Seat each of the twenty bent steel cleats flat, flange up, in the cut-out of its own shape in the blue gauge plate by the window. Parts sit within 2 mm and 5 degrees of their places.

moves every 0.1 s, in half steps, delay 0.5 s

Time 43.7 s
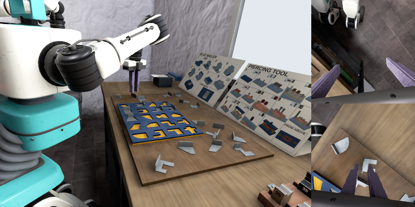C521 R474575485500600500564500577024e499494415 L379544481500600500402500521128e306487469

R500506500
hold
R500500500
R500498500500498500476
hold
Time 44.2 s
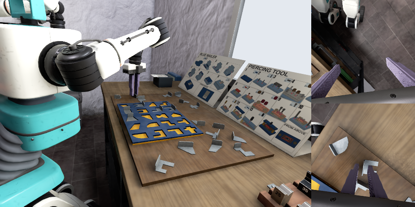C521 R474580484500600500564500577024e499497415 L379544480500600500402500521128e306487469

R500500500
hold
hold
hold
hold
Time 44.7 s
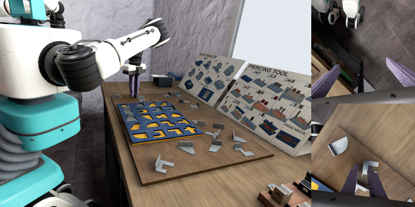C521 R474580484500600500563500577024e499497415 L379544481500600500402500521128e306487469

hold
R500492500
R500480500
R500462500
R501452498500498500500
R506462490500484500500
R511480479500466500500e516484481
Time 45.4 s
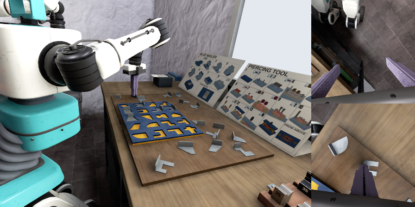C521 R474580484500600500563500577001e499497415 L379544481500600500402500521128e306487469

R517492461500440500500e531488469
R523496446500418500500e547496457
R527500437500404500500e551502451
R528500435498398499500
R528500433498396499500
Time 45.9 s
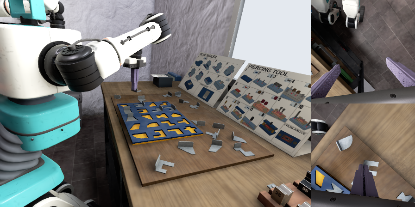C521 R475571482500600500553500585001e501492412 L379544481500600500402500521128e306487469

R528500433498396501500e547512442
R530500432498396501500e542510439
R530500432498396501500e540514438
R528500433498396501500e536518439
R528500433498396501500e531518438
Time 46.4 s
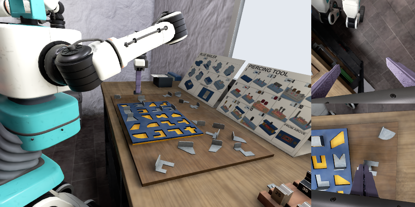C521 R483570465500600500466500594001e515493398 L379544481500600500402500521128e306487469

R527500437498402501500e527516437
R524500442499410498500
R517504456499430498500
R513508472498454501500
R507510486498478501500
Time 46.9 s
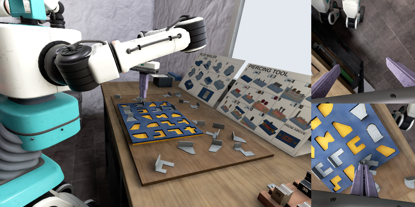C521 R491570446499600500402499522001e526497380 L379544480500600500402500521128e306487469

R501510496
R500506500
R500502500500500500500
hold
hold
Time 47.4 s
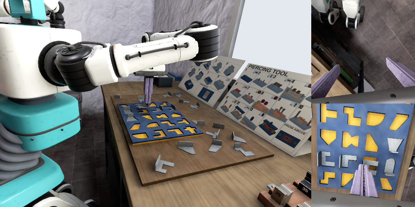C521 R495572436500600500406500466001e530501369 L379544480500600500402500521128e306487469

R500506500
R500512500
R500516500
R500516500500498500500
R500516500
R500512500500500500500
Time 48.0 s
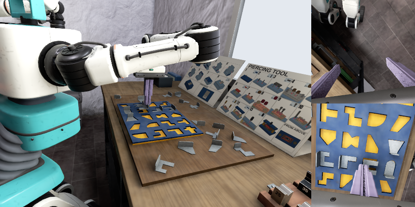C521 R495573435500600500406500466001e530502369 L379544480500600500402500521128e306487469

R500508500
R500506500
hold
hold
R500502500500500500523
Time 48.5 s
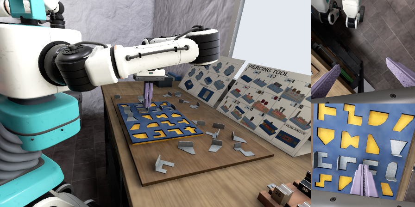C521 R495577435500600500406500465001e530504369 L379544481500600500402500521128e306487469

hold
hold
hold
hold
hold
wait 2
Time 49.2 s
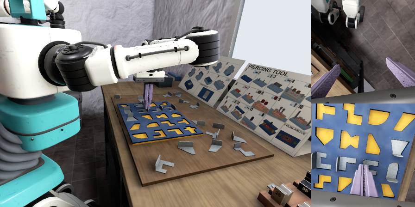C521 R495578436500600500406500465005e530504370 L379544480500600500402500521128e306487469

R500490500
R500480500
R499474504500496500500
R499472511500488500500e494482508
R494482526500470500500
R489494544500450500500
R485500560500430500500
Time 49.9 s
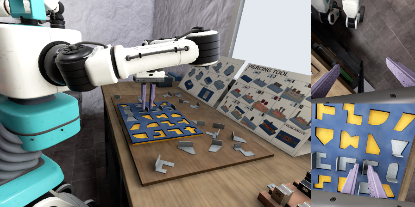C521 R495577435500600500406500465024e530503369 L379544481500600500402500521128e306487469

R483502571500418500500
R482500575500414500500e473502571
R482500575502412499500e470502568
R482500575502412499500e467506564
R484500574502412499500e465510563
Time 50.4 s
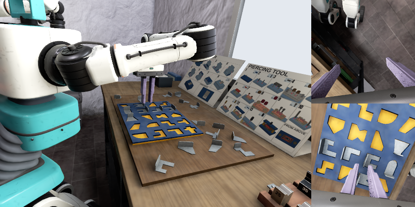C521 R493572443500600500421500439024e528502378 L379544480500600500402500521128e306487469

R484500572502416499500e463508557
R484502566502424499500
R488506551502442499500
R494510533502460499500
R498512515502480499500
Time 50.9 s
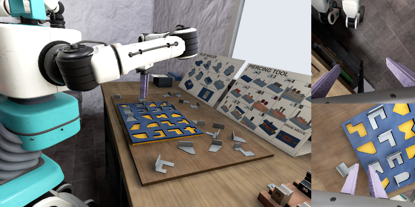C521 R489572464500600499492499400024e519503398 L379544480500600500402500521128e306487469

R500512506502494499500
R501508502
hold
hold
R499512498
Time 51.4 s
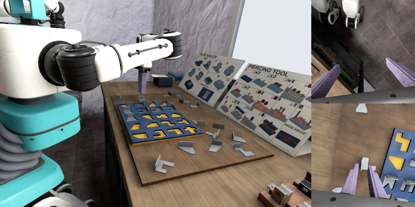C521 R485574477500600499546499411024e512506408 L379544481500600500402500521128e306487469

R499522498500498500500
R500524500
R501520502
R500512500
hold
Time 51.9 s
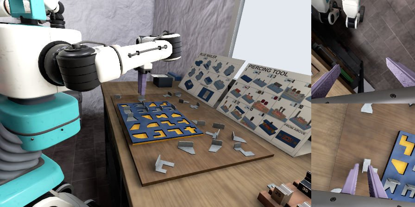C521 R485575478500600500547500412024e512507408 L379544480500600500402500521128e306487469

hold
hold
R500500500500500500476
hold
hold
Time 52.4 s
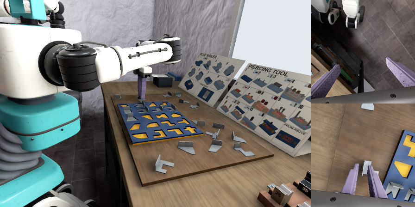C521 R485580478500600500548500412024e512510408 L379544481500600500402500521128e306487469

hold
hold
hold
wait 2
R500492500
R502480499
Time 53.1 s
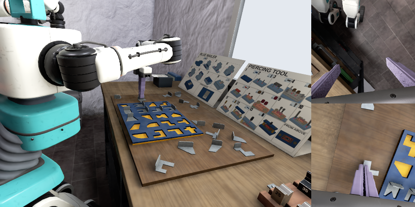C521 R485580478500600500548500412001e512510408 L379544480500600500402500521128e306487469

R502462499e497476497
R501452498500502500500
R506462484500510500500
R518480466500520500500
R532492442500534500500
R543496420500546500500
R548500407501554502500e553492410
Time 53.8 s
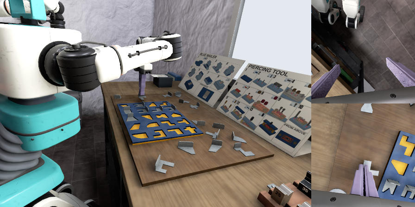C521 R485573477500600500547500412001e512505407 L379544480500600500402500521128e306487469

R551502402499558502500e548492401
R552500399498560501500
R554500399498560501500
R554500399498558501500
R554500397496558501500
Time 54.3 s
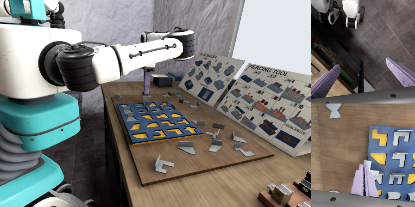C521 R495570460500600501513501401001e523503390 L379544481500600500402500521128e306487469

R554500399498560501500
R554500399498560499500
R554500399498558499500
R552500399498558501500
R551500404498556501500
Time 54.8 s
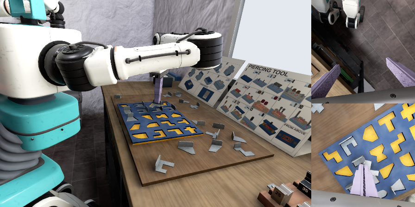C521 R509570432500600501458501409001e532506360 L379544480500600500402500521128e306487469

R548500413498550501500
R535504435498538501500
R522508457498524499500
R513510478498512499500
R505510495
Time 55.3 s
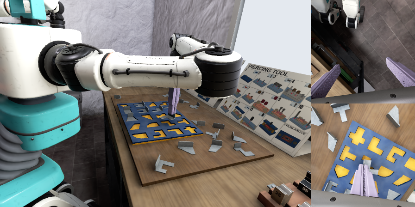C521 R524570404500600501416500446001e529515330 L379544480500600500402500521128e306487469

R502506499
R500502500498500501500
hold
hold
R500504500504500501500
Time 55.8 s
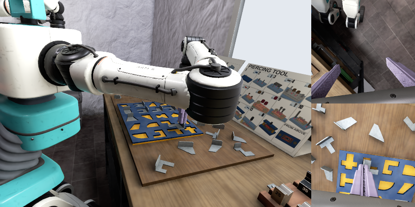C521 R530572394500600500406500465001e525520320 L379544480500600500402500521128e306487469

R500510500509500502500
R499514498507500502500
R500516500504500501500
R500516500
R500512500
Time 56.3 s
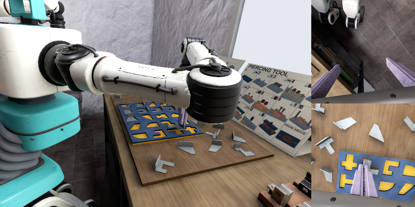C521 R530573394500600501406500466001e525520320 L379544481500600500402500521128e306487469

R500508500
R500504500
R500502500
hold
hold
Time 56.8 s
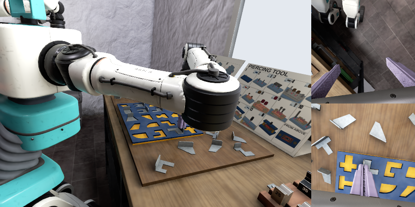C521 R530577394499600505406500466001e523522317 L379544480500600500402500521128e306487469

R500502500500500500523
hold
hold
hold
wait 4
R500490500
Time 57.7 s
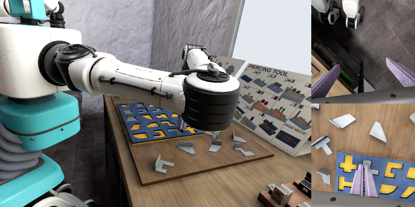C521 R530578394499600504406500466012e523522317 L379544480500600500402500521128e306487469

R502480499
R506474498500494500500
R513476495500486500500
R535486485500468500500
R560494476499448498500
R582500466499428496500
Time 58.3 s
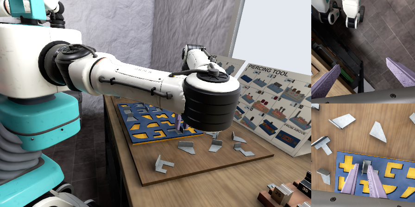C521 R530576394499600505406500466024e523521317 L379544480500600500402500521128e306487469

R597502460499414496500
R602500457499410496500
R604500456498408494500
R599500460497410495500
R592502464497418495500
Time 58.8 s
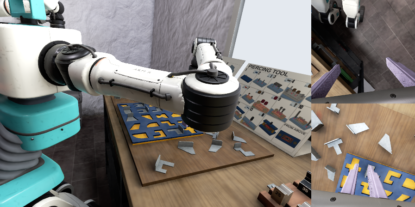C521 R540572390498600504422501438024e523522316 L379544480500600500402500521128e306487469

R569506472498438494500
R545510482499460496500
R525512491499480496500
R510512497499492498500
R502508499
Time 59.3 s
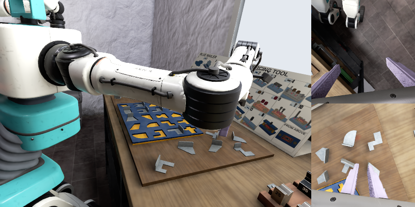C521 R567572378498600501495501400024e525520319 L379544480500600500402500521128e306487469

hold
hold
hold
hold
R500510500
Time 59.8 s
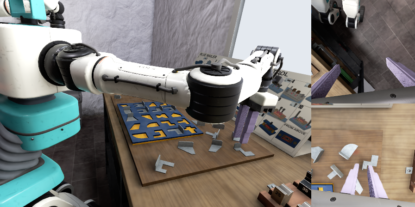C521 R576575374499600500521501402024e525520321 L379544481500600500402500521128e306487469

R498522501
R498526501
R500522500
R500512500
hold
R500500500
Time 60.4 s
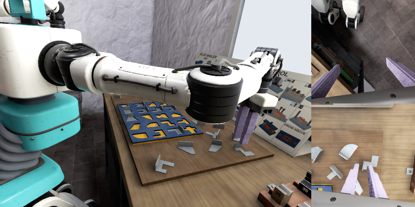C521 R576577374500600500521500402024e525520320 L379544481500600500402500521128e306487469

hold
R500500500499500498476
hold
hold
hold
hold
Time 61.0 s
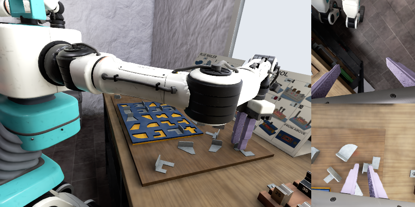C521 R576580374500600500521500402024e525520320 L379544480500600500402500521128e306487469

hold
hold
hold
R500492500
R500480500
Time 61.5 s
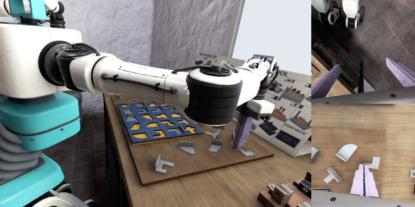C521 R576580374500600500521500402001e525520319 L379544480500600500402500521128e306487469

R500462500
R498452501501504502500
R489462505499518502500
R478480512498534501500
R464492522500558500500
R449498528500582500500
R440500532500596500500
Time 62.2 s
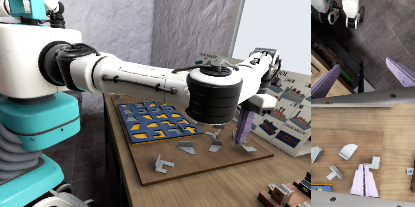C521 R576573374500600500520500402001e525520320 L379544480500600500402500521128e306487469

R438500533500602500500
R437500535501604502500
R437500535501604502500
R437500535501604502500
R435500536501606502500
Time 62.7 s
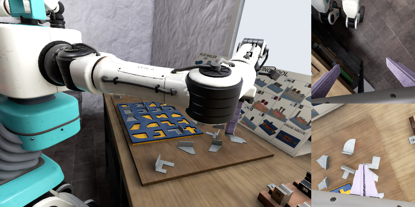C521 R565570381500600500459500409001e525520319 L379544480500600500402500521128e306487469

R437500535500606500500
R437500535500604500500
R437500535502604501500
R438500533502604501500
R440500532501600502500e511490526
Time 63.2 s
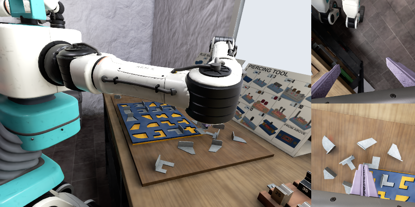C521 R547570390500600500401500485001e525519320 L379544480500600500402500521128e306487469

R444502531501592502500e511486526 Le498496499
R459506523501570502500
R475506515501546502500
R487510505501524502500
R494510502
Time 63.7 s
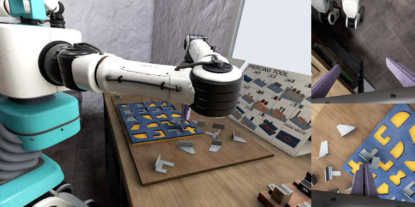C521 R530570400501600500432501574001e528518326 L379544480500600500402500521128e306486469

hold
hold
hold
R500506500
R500514500500502500500
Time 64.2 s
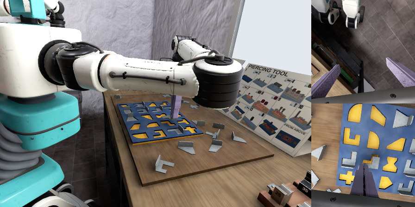C521 R523572403500600500465500594001e529517330 L379544480500600500402500521128e306486468

R500518500
R500520500
R500518500
R500514500
R500510500
R500508500
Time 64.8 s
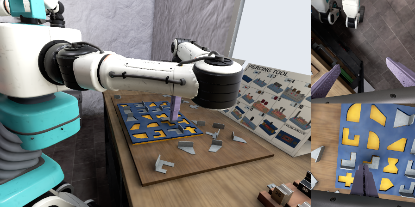C521 R523575404500600500466500594001e529517329 L379544480500600500402500521128e306486468

hold
hold
R500506500500500500522
hold
hold
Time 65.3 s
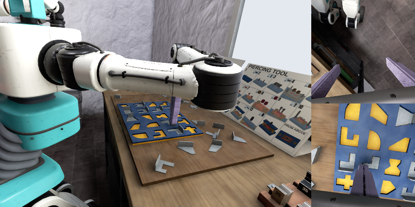C521 R523578404500600500466500594001e529518329 L379544480500600500402500521128e306486468

hold
hold
hold
hold
hold
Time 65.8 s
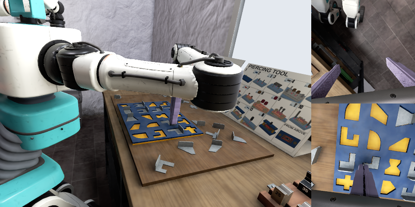C521 R523578404499600501466499594010e529518329 L379544480500600500402500521128e306486468

R500490500
R502480499
R508472498500498500500
R517468495500492500500
R542478487500478500500
R571492479500466500500
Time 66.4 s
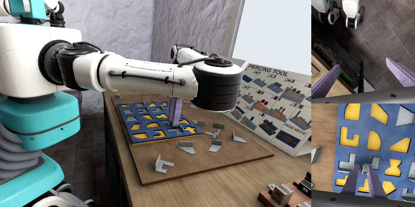C521 R523579404500600500466500594023e529518329 L379544481500600500402500521128e306486468

R598500472500454500500
R616502468499446498500
R618500467499444498500
R608502470499446498500
R583506476499458498500
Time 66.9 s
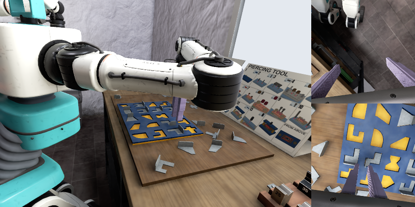C521 R530572402500600501455499589023e528518327 L379544481500600500402500521128e306486468

R554510484499474498500
R527512493499486496500
R510512499
R502508501499500498500
hold
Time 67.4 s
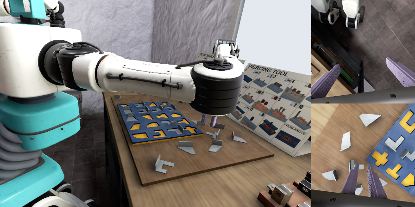C521 R559573393499600501418499558023e528518326 L379544480500600500402500521128e306486468

R500500500
hold
R500502500
R500512500
R500522500
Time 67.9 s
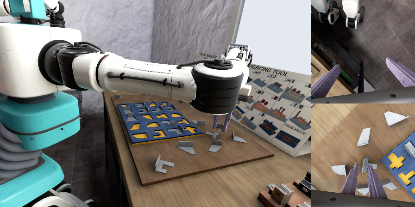C521 R565575392500600500414500550023e528519327 L379544481500600500402500521128e306486468

R500524500
R500520500
R500512500
hold
hold
hold
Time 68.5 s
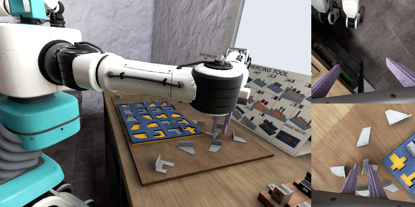C521 R565579392500600500414500550023e528519327 L379544480500600500402500521128e306486468

R498500501500500500477
hold
R500500500
hold
hold
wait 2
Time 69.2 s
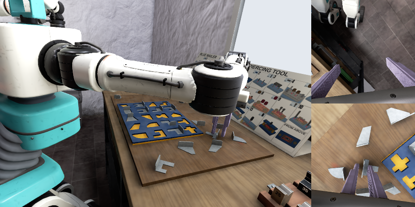C521 R565580392500600500414500550023e528519326 L379544480500600500402500521128e306486468

hold
R500490500
R500480500
R501464502
R497452503500496500500
R485462514500484500500
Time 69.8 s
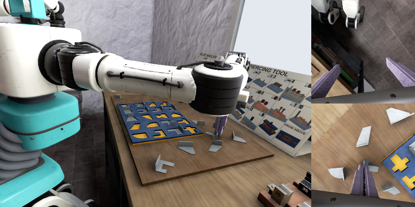C521 R565580392500600500414500550001e528519326 L379544480500600500402500521128e306486468

R470480528500470500500
R447492549500448500500
R428498566500430500500
R420500575500422500500
R424500572501424502500
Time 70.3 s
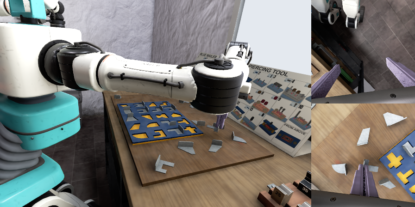C521 R563571393500600500411500546001e528518328 L379544480500600500402500521128e306486468

R440504555501440502500e508492539
R462508535500462500500
R480510518500480500500
R493510506
hold
